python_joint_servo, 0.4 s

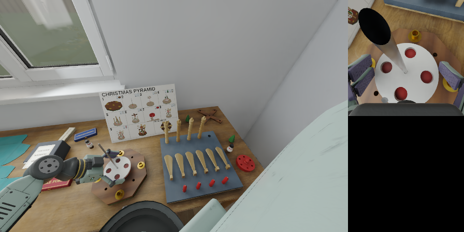R joints -92 97 99 128 51 59 -105, 554 25 64, 0 -65 -76, -99 8 -6, 120. Torso joints 602. Base. Head -35 43. Camera 224 -47 597, 60 -42 -68, -57 -82 0
arm.servo_j([-1.614, 1.693, 1.721, 2.235, 0.894, 1.036, -1.827])
arm.gripper.move(0.120)
torso.move(0.602)
base.move(0.000, 0.000, 0.000)
head.move(-0.605, 0.751)

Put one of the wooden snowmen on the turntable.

arm.servo_j([-1.639, 1.711, 1.668, 2.210, 0.841, 1.093, -1.804])
